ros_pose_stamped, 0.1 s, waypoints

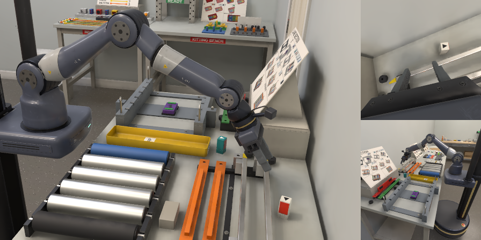R 796 -115 112, 55 -5 -84, -10 -99 0, 60. Base. Camera 694 -1092 666, -14 90 -42, 99 17 3
pose: {position: {x: 0.7959, y: -0.1150, z: 0.1121}, orientation: {x: 0.957, y: -0.049, z: 0.287, w: 0.014}}
gripper: {position: 0.0600}
base: {forward: 0.0000, left: 0.0000, turn_left: 0.000}

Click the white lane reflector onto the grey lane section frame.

pose: {position: {x: 0.8095, y: -0.1472, z: 0.1102}, orientation: {x: 0.947, y: -0.078, z: 0.309, w: 0.027}}
base: {forward: 0.0003, left: 0.0001, turn_left: 0.001}
